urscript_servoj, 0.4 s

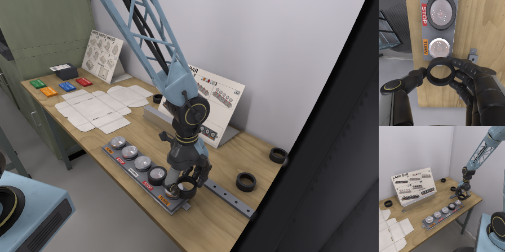R joints 55 20 7 133 -4 26 -19, 371 -350 958, 2 -1 -100, 90 -43 3, 64, tips 0 -47 176, 30 27 178, 0 41 178, -30 30 178. Torso joints 528. Camera -55 -470 1487, 79 22 -58, 30 -95 4
servoj([0.9535, 0.3465, 0.1162, 2.3161, -0.0715, 0.4553, -0.3350])
rq_move(148)
set_thumb([0.000, -0.047, 0.176])
set_index([0.030, 0.027, 0.178])
set_middle([0.000, 0.041, 0.178])
set_ring([-0.030, 0.030, 0.178])
set_torso([0.528])

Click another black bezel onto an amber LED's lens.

servoj([0.8601, 0.3541, 0.1148, 2.3695, -0.0745, 0.3993, -0.2394])
rq_move(172)
set_thumb([0.000, -0.022, 0.171])
set_index([0.030, 0.015, 0.174])
set_middle([0.000, 0.027, 0.176])
set_ring([-0.030, 0.016, 0.174])
